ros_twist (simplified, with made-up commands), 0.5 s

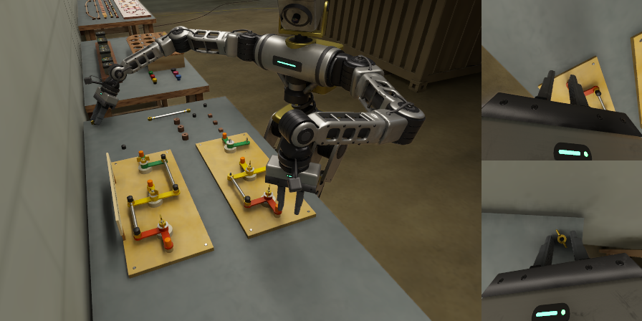R 546 -606 877, 61 -9 -79, -14 -99 0, 33. L 521 319 966, 1 0 -100, 38 -92 0, 28. Base. Camera 1008 621 1496, -60 -56 -58, -68 74 -1

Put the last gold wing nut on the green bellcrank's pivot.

right_twist: {linear: {x: 0.000, y: -0.001, z: -0.003}, angular: {x: 0.00, y: 0.00, z: 0.00}}
right_gripper: {position: 0.008}
left_twist: {linear: {x: 0.000, y: 0.000, z: 0.000}, angular: {x: 0.00, y: 0.00, z: 0.00}}
left_gripper: {position: 0.028}
cmd_vel: {linear: {x: 0.000, y: 0.000}, angular: {z: 0.000}}
